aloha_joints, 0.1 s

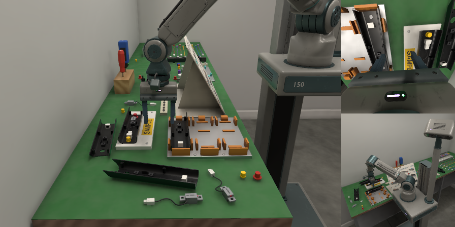R joints 47 59 -33 92 44 42 -104, 259 -524 68, 0 -2 -100, 6 -100 2, 72. Torso joints 612. Base. Camera 1066 -452 446, -91 -4 -40, -4 100 -1
[0.818, 1.027, -0.575, 1.611, 0.774, 0.725, -1.821, 0.66, 0.612, 0.000, 0.000, 0.000]

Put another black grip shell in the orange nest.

[0.881, 1.113, -0.585, 1.397, 0.734, 0.817, -1.777, 0.66, 0.612, 0.000, 0.000, 0.000]
